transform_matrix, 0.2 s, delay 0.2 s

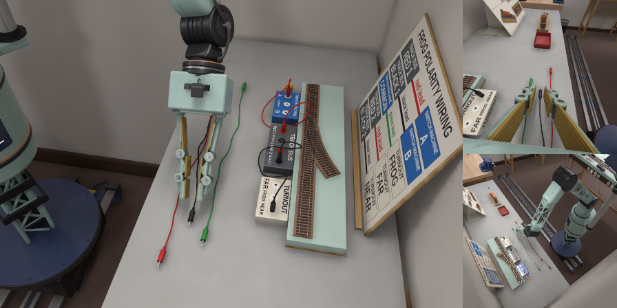R 723 257 931, 42 -53 -73, -82 -57 -6, 24. Base. Camera 1155 -53 1595, -49 48 -73, 70 72 0
matrix: 0.387 -0.820 0.422 0.723 -0.626 -0.569 -0.533 0.257 0.677 -0.058 -0.733 0.931; gripper: 0.024
base: 0.000 0.000 0.000

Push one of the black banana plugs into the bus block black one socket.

matrix: 0.420 -0.788 0.450 0.727 -0.542 -0.616 -0.572 0.248 0.728 -0.004 -0.686 0.911
